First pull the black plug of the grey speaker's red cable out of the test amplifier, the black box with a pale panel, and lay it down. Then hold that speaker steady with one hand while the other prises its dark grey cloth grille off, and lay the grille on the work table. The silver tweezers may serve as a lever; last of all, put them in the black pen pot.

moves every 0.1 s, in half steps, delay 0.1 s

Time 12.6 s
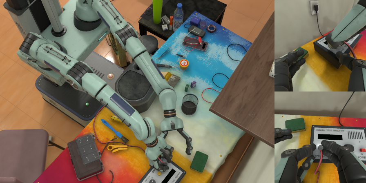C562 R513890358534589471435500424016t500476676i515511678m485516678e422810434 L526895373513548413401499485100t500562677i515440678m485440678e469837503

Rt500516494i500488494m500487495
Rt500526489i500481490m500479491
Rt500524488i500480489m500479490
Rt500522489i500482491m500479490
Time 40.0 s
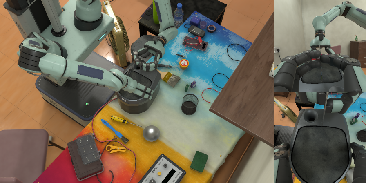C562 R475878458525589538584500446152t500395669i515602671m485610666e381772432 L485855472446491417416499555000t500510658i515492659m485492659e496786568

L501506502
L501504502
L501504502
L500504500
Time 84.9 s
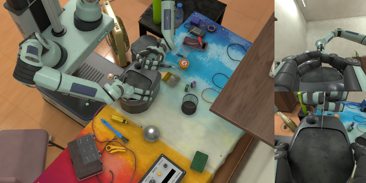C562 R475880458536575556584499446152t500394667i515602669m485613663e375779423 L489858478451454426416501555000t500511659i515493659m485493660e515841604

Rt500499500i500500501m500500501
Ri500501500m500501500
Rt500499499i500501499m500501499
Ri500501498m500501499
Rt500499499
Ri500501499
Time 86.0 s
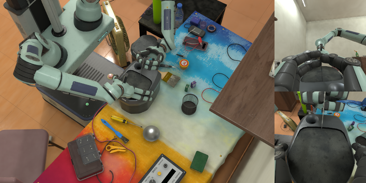C562 R475879458534578553584500446152t500392665i515605668m485615662e377776426 L489858478451455426416500555000t500511659i515493659m485493660e515841604

R499482498472500516500m500502499 L500504500
R498482497469500519500t500497499i500503499m500500499
R499482496470500520500t500497498i500504498m500497501
R499482496469500522500t500497498i500504497m500497501 L500504500
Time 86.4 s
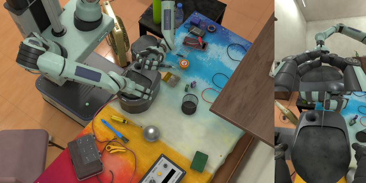C562 R474876456522591535584500446152t500390664i515607667m485613663e382767438 L489858478451454426416500555000t500511659i515493659m485493660e515841604

R498484497467500520500i500503498m500498501 L500506500
R498484497467500520500m500499501
R498484497469502519500i500502499m500499501 L502506499
R499484496471500518500 L502506499
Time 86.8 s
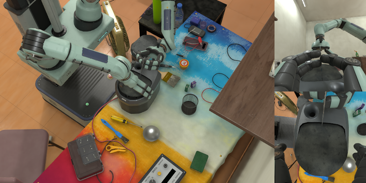C562 R473873455511598516584500446152t500389663i515610665m485611664e388762449 L489858478451454426416501555000t500511659i515493659m485493660e515842604

R499488498475500517500 L500506500
R499492498481500512500 Lt500476480i500518488m500520485
R499496498489500506500
R499498498495500504500
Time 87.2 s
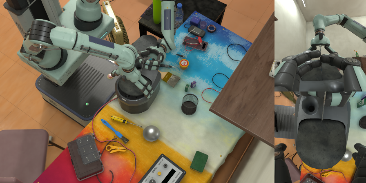C562 R473871454501600500584499446152t500388663i515610664m485611664e392761455 L489859478451454426416500555000t500511659i515493659m485493660e515842604

hold
hold
hold
hold
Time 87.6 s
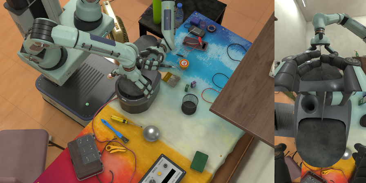C562 R472871454500600499584500446152t500388663i515610664m485611664e393761456 L489859478451454426416500555000t500511659i515493659m485493660e515842604

hold
hold
R500504497t500501501i500499501m500498502
R500506497502500499500t500504504i500496504m500495505
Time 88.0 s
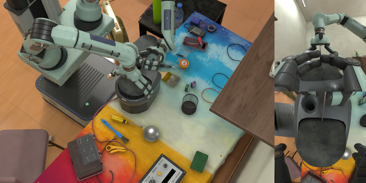C562 R473871454500600499584500446152t500388663i515610664m485611664e393761456 L489859478451454426416501555000t500511659i515493659m485493660e515842604

Rt500508506i500492506m500491506
Rt500510508i500489508m500489508
Rt500511508i500488508m500488508
Rt500512507i500488507m500488507
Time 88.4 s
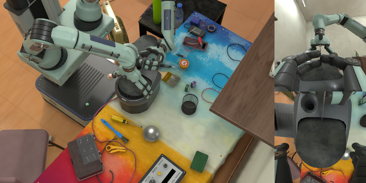C562 R473871454501600500584499446152t500397670i515602671m485602671e393762455 L489859478451454426416500555000t500511659i515493659m485493660e515842604

Rt500512505i500489506m500488505
Rt500512503i500489504m500488503
Rt500507502i500490502m500490502
Rt500502501i500498501
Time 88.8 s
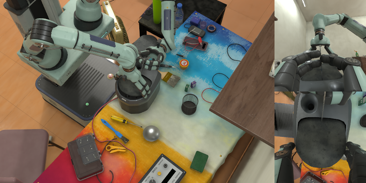C562 R473871454501600500584499446152t500412676i515589677m485586678e393762455 L489859478451454426416500555000t500511659i515493659m485493660e515842604

Rt500492497i500496502m500497501
Rt500501501i500490504m500492503
Rt500510504i500482506m500485505
Rt500515505i500481505m500483504
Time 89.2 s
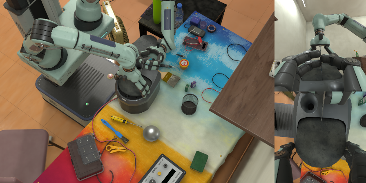C562 R473871453501600500584499446152t500410676i515587678m485583679e393762455 L489859478451454426416500555000t500511659i515493659m485493660e515842604

Rt500519506i500478503m500480502
Rt500518506i500479503 Li500517489
Rt500517506i500480502
hold
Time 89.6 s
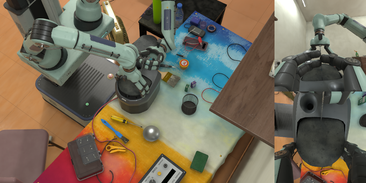C562 R473871453500600500584500445145t500413678i515583679m485577679e393762455 L489858478451454426416500555000t500511659i515493659m485493660e515842604

hold
hold
R497500502500498497500 L499504498
R498500501504498495500t500518505i500482503m500488502 L500502497
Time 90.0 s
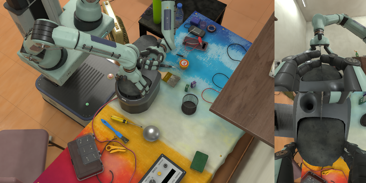C562 R473871453500600500583501445139t500415679i515579679m485573679e393762455 L489858478451454426416500555000t500511659i515493659m485493660e515841604

R499500498507498492500 L500498497
R499498498510498493500 L499494498
R500498497510498493500t500512502m500493500 L500494497
R500496500508498494500t500505500i500491501m500495500 L502492496
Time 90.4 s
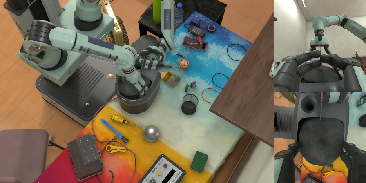C562 R473870453503600506583501444121t500426683i515572680m485565681e390762452 L488857478451455426417500555000t500511659i515493660m485493660e515840604

R498496501505496494500t500499498i500494500m500499499 L500490497
R497496500505498494500t500495497i500497499m500502499 L500488500
R496494498506500495500t500495496m500502498 L500486500
R496492498506500495500i500497499 L500486500
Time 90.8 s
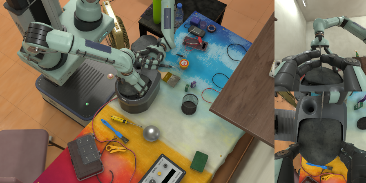C562 R473870453507599510584500445119t500425681i515569679m485564680e388761451 L489855478451455425416500555000t500510659i515493660m485493660e515838604

R499494498506498495500t500498497i500507499m500512499 L499488498
R497494500508498497500t500495498i500511499m500516499 L497488500e499498506
Rt500492498i500513499m500517499 L498492501
R500498500502500499500i500512499
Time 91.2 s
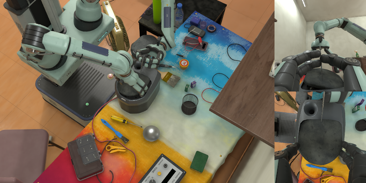C562 R472868452509598515584500446134t500421677i515579678m485576678e386761449 L488852477451455426416500555000t500510659i515493660m485493660e515837605

Ri500504500m500504500
Rt500499500i500499500 L502500499
Ri500496501
L500500500
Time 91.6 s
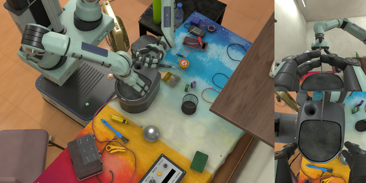C562 R472868453510598515584500446145t500416676i515584678m485583678e386761449 L489852477451455426416500555000t500511659i515493660m485493660e515838605

Rt500496500i500503500m500504500 L496500498506500495500
Rt500492500i500507500m500507500 L495502496514500492500
R500500500498500501500t500490498i500510498m500510498 L494504492519500488500
R500502500497500502500t500490497i500510497m500510497 L493506490522500486500
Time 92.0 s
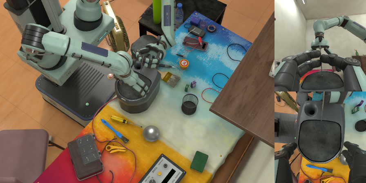C562 R472868453510598515584500446152t500410676i515589678m485588678e386761449 L488853477450461423416500555000t500511659i515493660m485493660e514830605

R501502502494500505500 L494508492519500488500
R498504501491500505500m500504498 L495510494514500492500
R501506502488500507500 L498510497508500494500
R501506504487500510500 L499506498t500476479i500517490m500521484
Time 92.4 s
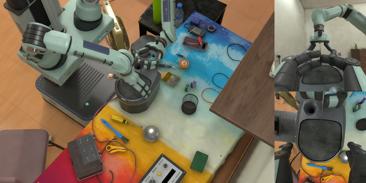C562 R472869453507599510584500446152t500402673i515596675m485596675e388761451 L487855475447474419416500555000t500511659i515493660m485493660e513822603

R502504503486500511500 L499504498502500499500
R501506502485500509500 L500504500
R502506503486500508500 L500504500
R501504502488500507500 L501504502
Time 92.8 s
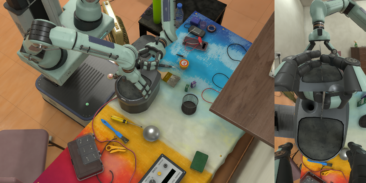C562 R472870453500600500584500446152t500402673i515596675m485596675e393761456 L487856475447476419416500555000t500511659i515493660m485493660e513822603

R501502502489500506500 L501504502
R500504503489500506500 L501506502
R500504503494502505500
R500502500495500504500 L501506502
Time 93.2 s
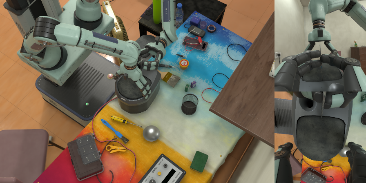C562 R472871453495600492584500445152t500402673i515596675m485596675e397761459 L487857475447476419416500555000t500511659i515493660m485493660e513822603

L500506500
L500506500
L500508500
L500508500
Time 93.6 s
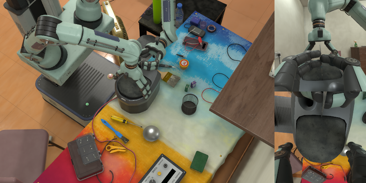C562 R472871453494599491584500446152t500402673i515596675m485596675e397761459 L487857475447476419416500555000t500511659i515493660m485493660e513823603

hold
hold
hold
hold
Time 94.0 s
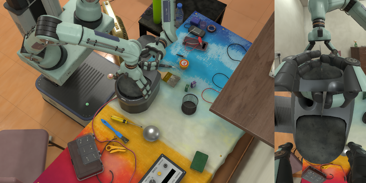C562 R472871453494599491584500446152t500402673i515596675m485596675e397761459 L487858475447476419416500555000t500511659i515493660m485493660e513823603

Rt500509503i500495502m500497502
Rt500512503i500492503m500493503
Rt500514503i500489503m500490503 L500506500
Rt500504501i500490502m500488502
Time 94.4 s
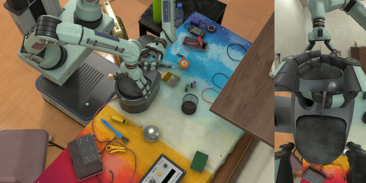C562 R472871453494599491584500446152t500410676i515591677m485592677e397761459 L487858475447476419416500555000t500511659i515493660m485493660e513823603

Rt500490497m500490501
Ri500499501m500491500 L502504499
Rm500491500
Rt500511505i500495502m500498501
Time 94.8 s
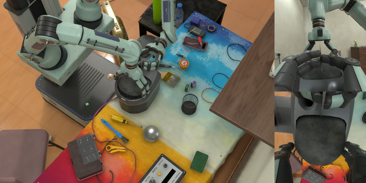C562 R473871453494599491584500446152t500402673i515588678m485580678e397761459 L487858475447476419416500555000t500511659i515493660m485493660e513823603

Rt500521508i500487503m500493503
Rt500528509i500481504m500487504
Rt500524506i500480504m500484503
Ri500481504
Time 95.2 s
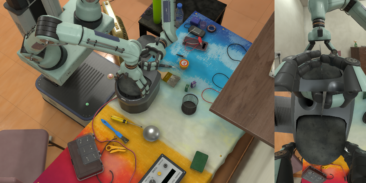C562 R472871453494599491584500445144t500414678i515583679m485576680e397762459 L487858475447476419416500555000t500511659i515493660m485493660e513823603

Ri500481504
hold
L500506500
hold
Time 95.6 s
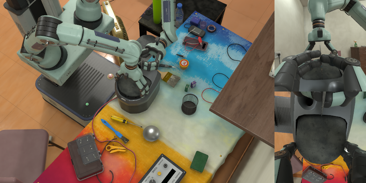C562 R472871453494599492584501445145t500413677i515583679m485576680e397762459 L487858475447476419416500555000t500511659i515493660m485493660e513823603

Lt500476477m500520485
hold
Rt500521504i500481503m500488501
R503500500
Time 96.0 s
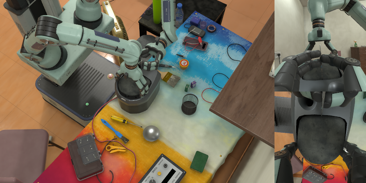C562 R472871453494599491583500445136t500416678i515578680m485571680e397761459 L487857475447476419416500555000t500510659i515493660m485493660e513823603

Rt500521503i500485502m500491501
hold
hold
hold
